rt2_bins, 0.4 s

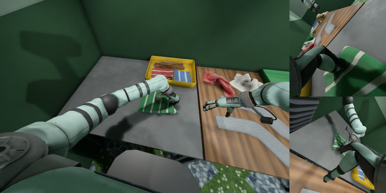R 425 -242 922, 0 0 -100, 15 99 0, 81, tips 13 -10 103, 18 89 104, 4 90 105. L 502 -52 795, -1 -1 -100, -3 100 -1, 0, tips 11 -30 105, 16 -42 105, 3 -42 106. Base. Head 14 49. Camera 120 18 1382, 56 16 -81, 25 -97 -3

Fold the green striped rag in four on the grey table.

0 128 128 128 128 128 128 0 128 128 128 128 128 128 128 128 128 128 129 134 128 128 128 255 128 128 128 128 128 128 128 128 128 128 128 128 128 128
